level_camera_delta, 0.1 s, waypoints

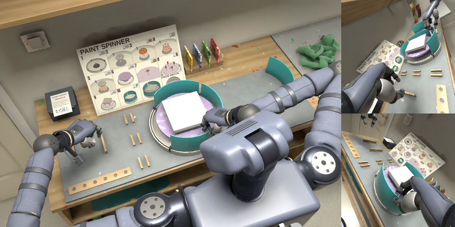R 113 1055 660, -10 99 -1, -74 -7 67, 0, tips 17 43 122, 22 57 124, 4 54 121, -10 40 66, -21 39 60. L -294 1008 607, 13 97 21, -52 25 -82, 10, tips 15 -30 124, 15 -66 126, 6 -44 74, -10 -40 66, -21 -39 60. Base. Camera 1199, -2 82 58, 100 3 0

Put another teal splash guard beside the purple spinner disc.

R501502500500499500500t501515493i499492497m501494497r500500500l500500500 L501500500500501501501t500500500i500500500m500500499r500500499l500500500 B500500500
